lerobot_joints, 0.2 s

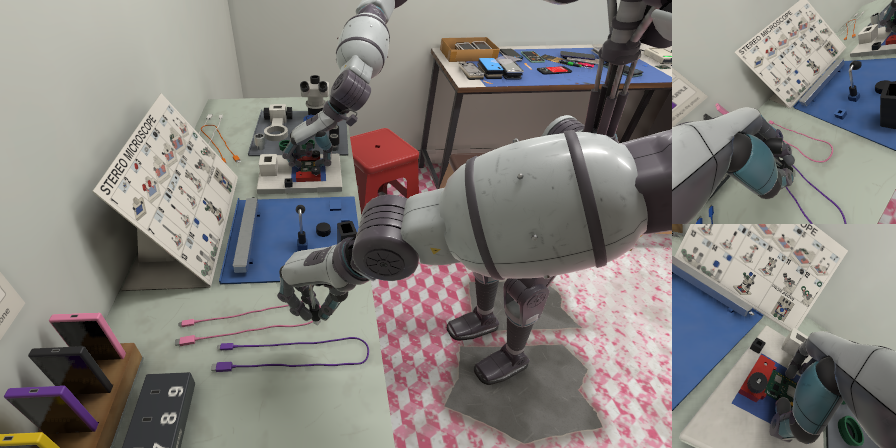R joints 74 59 -96 111 22 -62 93, 635 -295 829, 3 1 -100, 96 -29 3, 21, tips 24 29 133, 25 87 135, 9 55 84. L joints 101 49 -118 85 98 -25 -9, 778 271 913, 0 0 -100, -78 63 0, 5, tips 22 -44 152, 34 -68 154, 10 -71 154. Torso joints 546. Base. Camera 881 694 1478, -24 -72 -65, -95 32 -1
{"right_j1.pos": 74.3, "right_j2.pos": 59.2, "right_j3.pos": -96.2, "right_j4.pos": 110.5, "right_j5.pos": 22.3, "right_j6.pos": -62.2, "right_j7.pos": 93.2, "right_grip.pos": 18, "right_thumb_x.pos": 24.1, "right_thumb_y.pos": 29.4, "right_thumb_z.pos": 132.9, "right_index_x.pos": 25.1, "right_index_y.pos": 87.3, "right_index_z.pos": 135.0, "right_middle_x.pos": 8.9, "right_middle_y.pos": 54.9, "right_middle_z.pos": 83.5, "left_j1.pos": 101.4, "left_j2.pos": 49.3, "left_j3.pos": -117.6, "left_j4.pos": 84.5, "left_j5.pos": 98.4, "left_j6.pos": -25.2, "left_j7.pos": -8.6, "left_grip.pos": 4, "left_thumb_x.pos": 22.2, "left_thumb_y.pos": -44.2, "left_thumb_z.pos": 152.2, "left_index_x.pos": 34.4, "left_index_y.pos": -67.7, "left_index_z.pos": 154.0, "left_middle_x.pos": 9.6, "left_middle_y.pos": -71.3, "left_middle_z.pos": 153.7, "t1.pos": 546.4, "forward.pos": 0.0, "left.pos": 0.0, "turn_left.pos": 0.0}

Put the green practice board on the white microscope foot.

{"right_j1.pos": 74.3, "right_j2.pos": 59.1, "right_j3.pos": -96.2, "right_j4.pos": 110.5, "right_j5.pos": 22.2, "right_j6.pos": -62.4, "right_j7.pos": 93.3, "right_grip.pos": 19, "right_thumb_x.pos": 24.0, "right_thumb_y.pos": 28.4, "right_thumb_z.pos": 132.9, "right_index_x.pos": 25.0, "right_index_y.pos": 88.4, "right_index_z.pos": 135.2, "right_middle_x.pos": 8.9, "right_middle_y.pos": 54.9, "right_middle_z.pos": 83.2, "left_j1.pos": 101.5, "left_j2.pos": 49.3, "left_j3.pos": -117.6, "left_j4.pos": 84.6, "left_j5.pos": 98.4, "left_j6.pos": -25.2, "left_j7.pos": -8.6, "left_grip.pos": 0, "left_thumb_x.pos": 25.6, "left_thumb_y.pos": -67.1, "left_thumb_z.pos": 143.2, "left_index_x.pos": 31.1, "left_index_y.pos": -56.0, "left_index_z.pos": 149.0, "left_middle_x.pos": 7.7, "left_middle_y.pos": -58.0, "left_middle_z.pos": 147.4, "t1.pos": 546.3, "forward.pos": -0.1, "left.pos": 0.0, "turn_left.pos": 0.0}
